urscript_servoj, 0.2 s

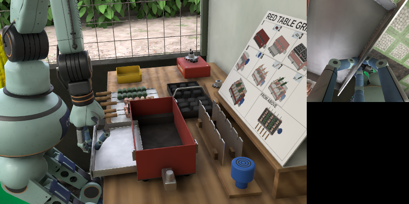R joints 56 23 136 35 18 92, 177 -280 34, 5 1 -100, -100 2 -5, 2, tips 0 -7 143, 8 9 144, -3 8 146. Torso joints 252. Base. Camera 279 -1024 507, 10 90 -42, 99 -13 -5
servoj([0.9700, 0.4045, 2.3669, 0.6188, 0.3138, 1.6019])
rq_move(251)
set_thumb([0.000, -0.007, 0.143])
set_index([0.008, 0.009, 0.144])
set_middle([-0.003, 0.008, 0.146])
set_torso([0.252])
set_base([0.000, 0.000, 0.0000])

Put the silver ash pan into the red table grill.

servoj([0.9413, 0.4067, 2.3562, 0.7215, 0.3098, 1.5330])
rq_move(196)
set_thumb([-0.001, 0.014, 0.130])
set_index([-0.011, -0.018, 0.120])
set_middle([0.021, -0.025, 0.114])
